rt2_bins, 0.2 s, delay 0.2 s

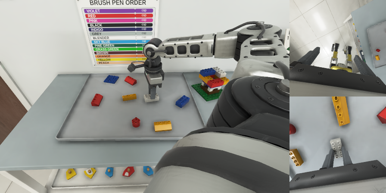R 360 -480 39, 0 0 -100, 75 -66 0, 25. L 375 153 386, 0 0 -100, 0 -100 0, 110. Base. Head -53 41. Camera 91 -68 445, 45 -61 -65, -80 -60 0

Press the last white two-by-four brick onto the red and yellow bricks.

0 108 106 145 128 128 93 227 128 128 128 128 128 128 0 128 128 128 128 128
